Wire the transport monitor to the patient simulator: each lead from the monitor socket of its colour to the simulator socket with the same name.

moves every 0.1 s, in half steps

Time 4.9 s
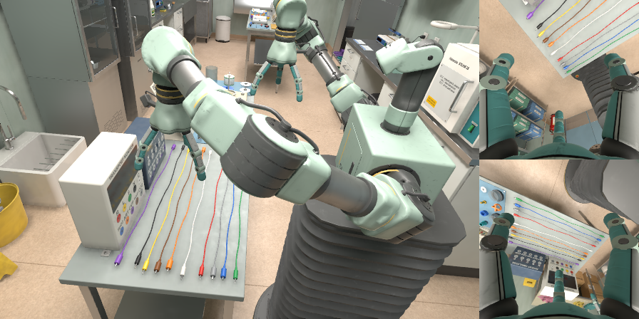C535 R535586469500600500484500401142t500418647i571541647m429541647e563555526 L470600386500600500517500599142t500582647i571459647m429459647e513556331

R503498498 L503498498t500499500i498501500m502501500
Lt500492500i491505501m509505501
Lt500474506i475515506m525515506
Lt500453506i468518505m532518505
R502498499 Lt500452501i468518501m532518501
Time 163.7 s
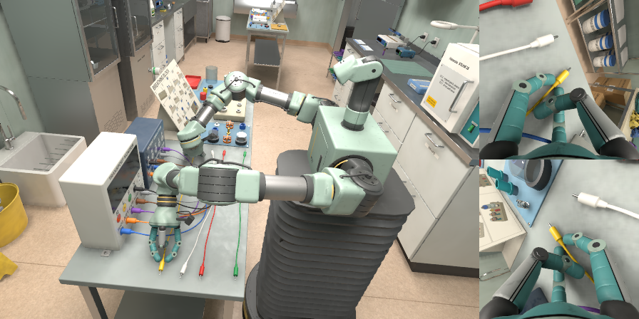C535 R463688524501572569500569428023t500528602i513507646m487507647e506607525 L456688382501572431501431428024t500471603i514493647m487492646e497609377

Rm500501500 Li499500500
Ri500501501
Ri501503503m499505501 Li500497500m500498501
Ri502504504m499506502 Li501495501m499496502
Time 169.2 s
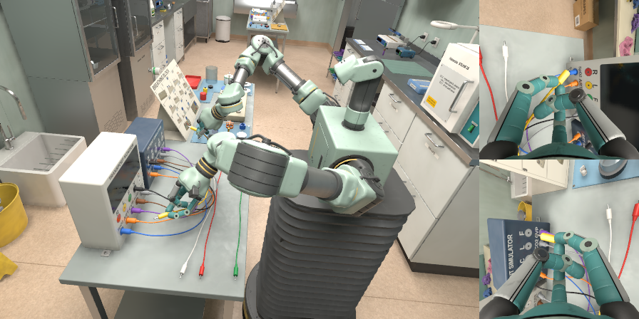C535 R467652509446575537563566459012t500528602i510494644m498502641e526577544 L460653397438573470434432470016t500471603i509495645m491497645e515579354

R446514461497446499500 L452516541502560499500
R447516463497448499500 L452518541503558501500
R445518466497454499500 L452520538503554501500
R445522471497458499500 L449522533501548502500
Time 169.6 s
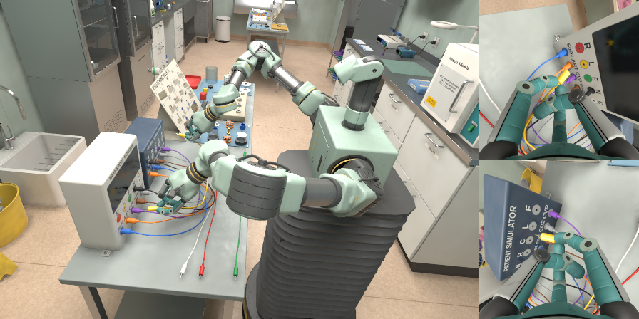C535 R457656502438577518574564479012t500528603i510494644m498502641e525583548 L451657404432573494427432494016t500471603i509495645m491497645e514586348

R444526478497468499500 L447524525500536500500e487538493
R445528487498476501500 L447528516500526500500e483536502
R453526494500486500500 L453526510500516500500e483530507
R464520497500490500500 L464522506500510500500e485528506
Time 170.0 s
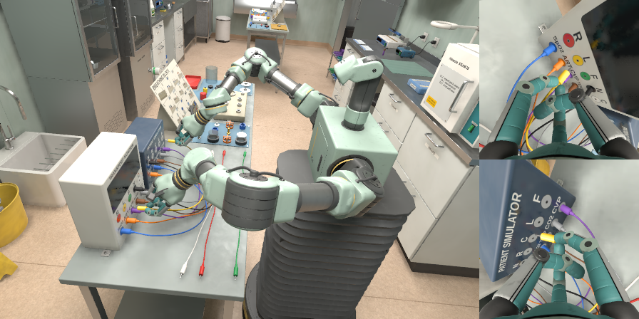C535 R447661500437577509576564490012t500528602i510494644m498502641e522590549 L441662408432574504427432505016t500471603i509495645m491497645e512592347

R481512499 L481510503e490518506
L494502501501502502500e495510503
R501498502
hold
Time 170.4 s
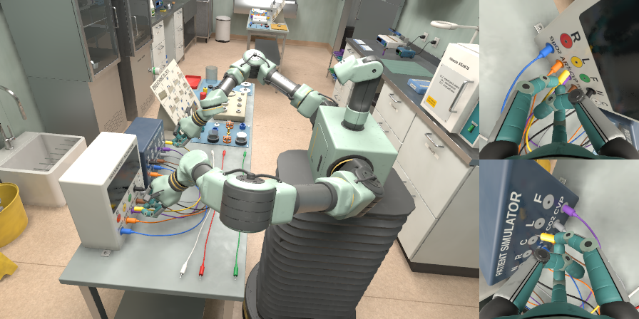C535 R445663500437577508576564491012t500528603i510494644m498502641e521592549 L439663408432573505427432506016t500472603i509495645m491497645e511594347

hold
R516484500500504500500 L517484498500498500500
R532470500501506502500 L534472495500494500500
R556454501501514502500 L554456491500484500500
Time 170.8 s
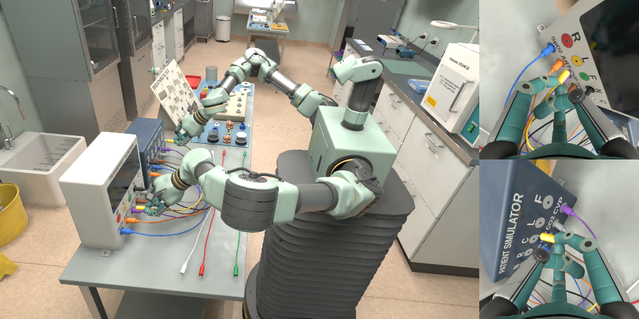C535 R448660500437577509576564489012t500528602i510494644m498502641e522590549 L442661408432573504427432505016t500471603i509495645m491497645e512592347

R568450503501522502500e518452492 L568452487500476500500
R570458507501532502500 L568458483500466500500
R563472511501538502500 L565472480500460500500
R558484514503542501500 L555484479500456500500
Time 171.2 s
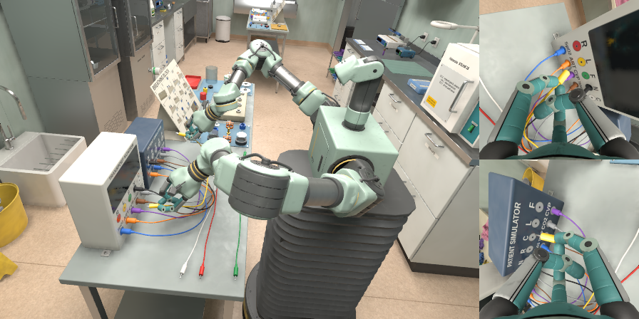C535 R459653501438576521572565475012t500528602i510494644m498502641e525582547 L454654404432573490428432490016t500471603i509495645m491497645e515585347

R552490515502542499500 L551490481500456500500e493470541
R552492515503542501500 L548492480498456501500e492470543
R552494515501542502500 L548492480497456499500e492472543
R553494517501542502500 L548494480499456498500e491480542
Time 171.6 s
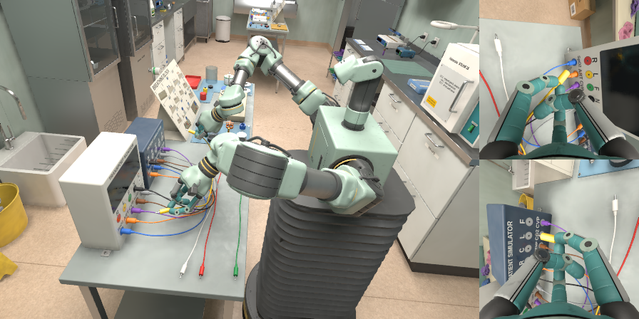C535 R468652504445575537563566458012t500528603i510494644m498502641e524577542 L462653400437573472433431471016t500471603i509495645m491497645e514579354

R553496517503544501500 L548496480500456500500
R550498516503542501500 L548500480500456500500
R552504515503542501500 L550504479500456500500
R553512517501542502500 L549510477500454500500
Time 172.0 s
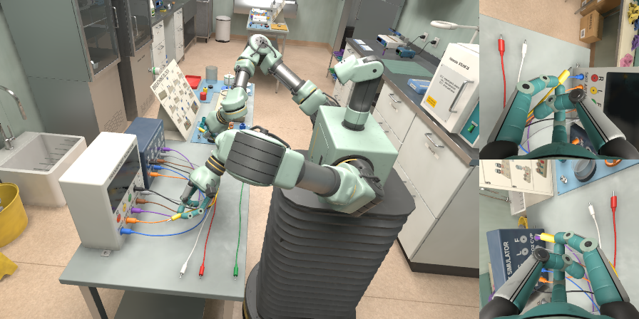C535 R477653508456574551550567445012t500528602i510494644m498502641e523575537 L471653395447573457443431454016t500471603i509495645m491497645e513577360

R554520518501542502500 L552518478498454501500
R555528520503542501500 L551526476497454499500
R556532519502542499500 L553530475499456498500
R558538518502542499500 L553534475500456500500
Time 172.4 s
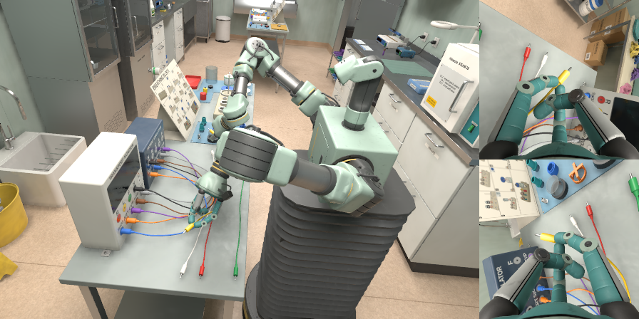C535 R487658511470574561534568435012t500528603i510494644m498502641e520577534 L480658391461573443458431441016t500472603i509495645m491497645e510579364

R558540518501542502500 L554538474500456500500
R559544520501542502500 L554540474500456500500
R557546521501544502500 L554544474500456500500
R552556519503542501500 L549552477500458500500
